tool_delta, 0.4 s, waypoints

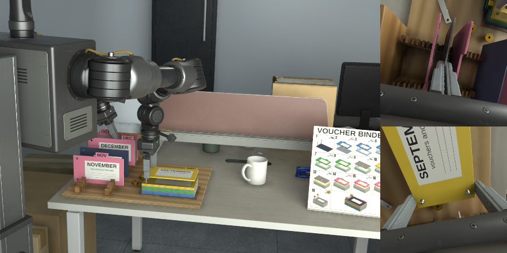R -126 650 1751, 0 100 0, -15 0 -99, 104. L -278 590 1943, 40 92 -6, -15 0 -99, 2. Base. Camera 1489, 1 27 96, 100 -3 0

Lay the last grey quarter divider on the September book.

R500501504501500499491 L500500500500500499498 B500500500
